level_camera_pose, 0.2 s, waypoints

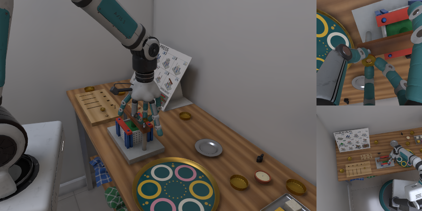R -35 431 674, 0 100 1, 63 -1 78, 19, tips 0 -16 147, 89 -29 145, 10 14 148, -11 15 146, -95 -31 143. Base. Camera 1416, 2 49 87, 100 -3 0
R491608419500600501563499578019t500500500i500500500m500500500r500500500l500500500 B500500500

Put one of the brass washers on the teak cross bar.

R491609419500600500563500578004t500510495m492489492r506494496l495498496
